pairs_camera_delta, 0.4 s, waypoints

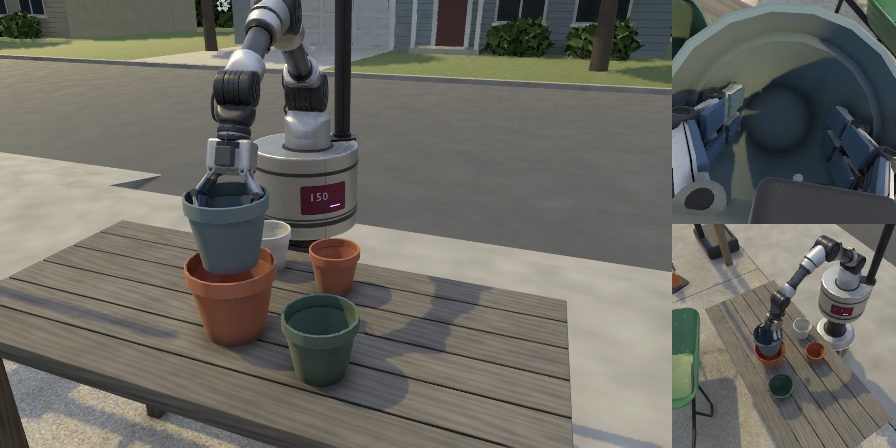R -207 0 974, -7 100 -1, -98 -7 16, 93. Camera 626, 0 -92 -39

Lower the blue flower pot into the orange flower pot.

position x=-3 y=+71 z=+32 rotation rx=+0.4 ry=+0.0 rz=+0.1 grip=+25
